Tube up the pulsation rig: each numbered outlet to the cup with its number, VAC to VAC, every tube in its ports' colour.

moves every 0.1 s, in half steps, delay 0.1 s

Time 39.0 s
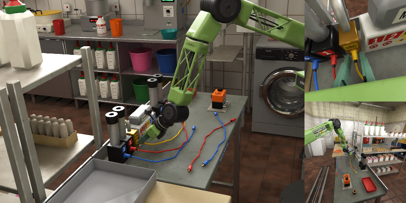C523 R471698604433568529540500592024e562553604

R584454553500536500500
R590464577498548498500
R588478593498554498500
R582492602500558498500
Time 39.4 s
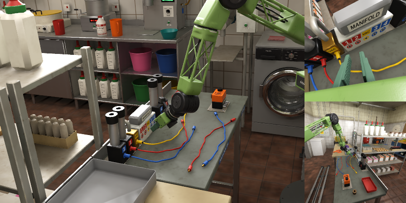C523 R489689616444569546564501577024e568541604

R580496602500558498500
R578502602500558498500
R576506604500558498500
R572514601500556498500
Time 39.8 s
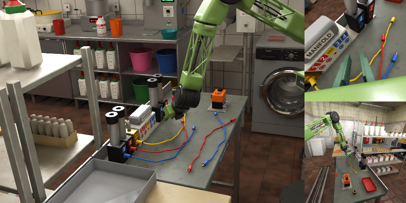C523 R506688639468570564590501543024e568537611

R566518595500554498500
R555522584500548498500
R544524571500540498500
R530524554500530498500
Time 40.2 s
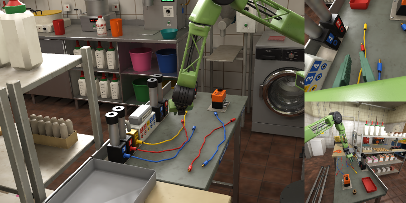C523 R519692658494571571600501508024e564539622

R519520539500520500500
R510512521500512500500
hold
hold
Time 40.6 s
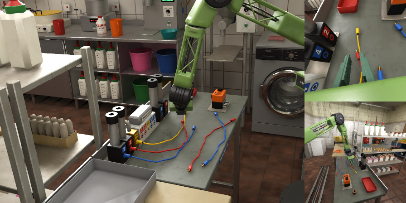C523 R522696665504571571600500494024e560543628

hold
R499518508500492500500
R499536516500486500500
R499546518500484500500
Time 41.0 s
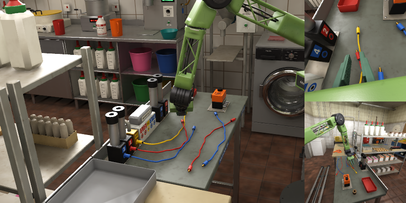C523 R522697665502571571600500497024e560544628

R497544516500484500500
R499538512500488500500
R496530506
R484514497
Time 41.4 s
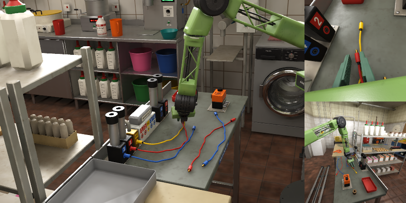C523 R522707669495571571600500508024e556550630

R471506492500498500500
R477510494
R490514497500500500476
R498510500
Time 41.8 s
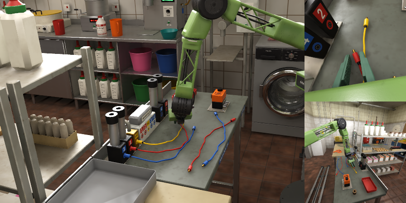C523 R518709668494570571600500508024e554554629

R498512500
hold
hold
hold
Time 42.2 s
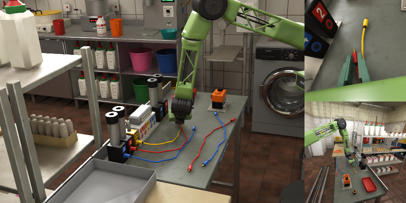C523 R518710668495570571600499508014e554555629

hold
hold
R498502500500500500500
hold
